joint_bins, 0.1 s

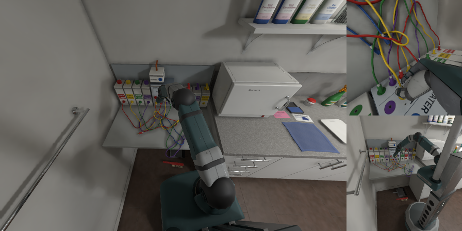R joints -11 59 66 22 -90, 791 105 965, 55 -51 -66, 17 85 -51, 10, tips 15 29 125, 16 65 125, 6 43 73. Torso joints 712. Base. Head -10 49. Camera 17 160 1661, 64 -11 -76, -17 -99 0

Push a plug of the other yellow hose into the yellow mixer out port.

128 128 128 128 128 25 128 130 128 128 126 128 128 128 128 128 128 128 128 128 128
